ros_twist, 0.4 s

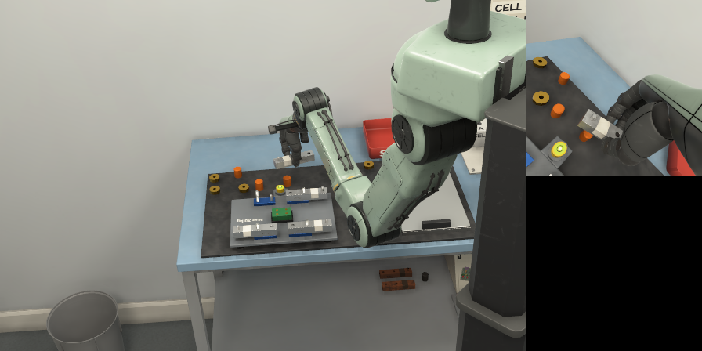R 672 -249 107, 1 0 -100, 86 -51 1, 18, tips 19 37 148, 31 74 150, 8 75 150, -13 51 68. Base. Camera -501 911 1222, 61 -54 -58, -70 -71 -8

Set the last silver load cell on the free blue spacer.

twist: {linear: {x: 0.016, y: 0.231, z: 0.011}, angular: {x: 0.02, y: 0.00, z: -0.36}}
gripper: {position: 0.003}
thumb: {thumb_x: 0.000, thumb_y: 0.000, thumb_z: 0.000}
index: {index_x: 0.000, index_y: 0.000, index_z: 0.000}
middle: {middle_x: 0.000, middle_y: 0.000, middle_z: 0.000}
ring: {ring_x: 0.000, ring_y: 0.000, ring_z: 0.000}
cmd_vel: {linear: {x: 0.000, y: 0.000}, angular: {z: 0.000}}
